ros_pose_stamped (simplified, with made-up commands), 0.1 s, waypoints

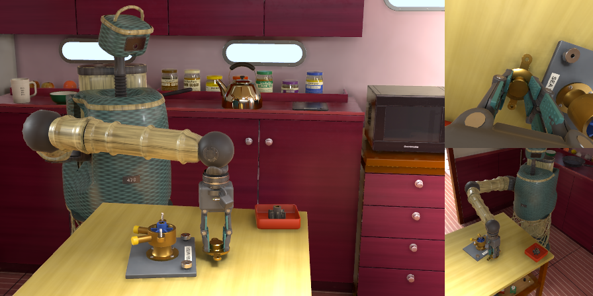R 872 87 45, 0 0 -100, -27 -96 0, 34. Base. Camera 2112 -328 610, -92 32 -24, 33 94 0
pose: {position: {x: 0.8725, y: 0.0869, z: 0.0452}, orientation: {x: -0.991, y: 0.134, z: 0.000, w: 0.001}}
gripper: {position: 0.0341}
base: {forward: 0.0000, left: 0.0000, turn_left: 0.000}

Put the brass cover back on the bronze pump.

pose: {position: {x: 0.8710, y: 0.0806, z: 0.1264}, orientation: {x: -0.991, y: 0.134, z: -0.006, w: 0.004}}
gripper: {position: 0.0280}
base: {forward: 0.0003, left: 0.0000, turn_left: 0.000}
